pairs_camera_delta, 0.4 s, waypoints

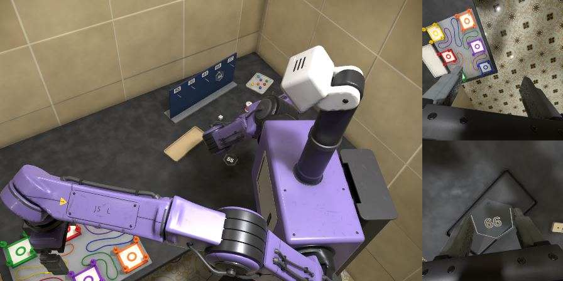R 271 -40 1567, -21 56 80, -7 -83 56, 65. L -299 214 784, -6 62 78, 6 79 -62, 94. Base. Camera 2049, 6 -62 -78

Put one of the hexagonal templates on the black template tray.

R: position x=+32 y=+27 z=-3 rotation rx=-3.1 ry=+4.1 rz=-9.3 grip=-10 | L: position x=+0 y=+0 z=+0 | base forward=+0 left=+0 turn_left=+0.0
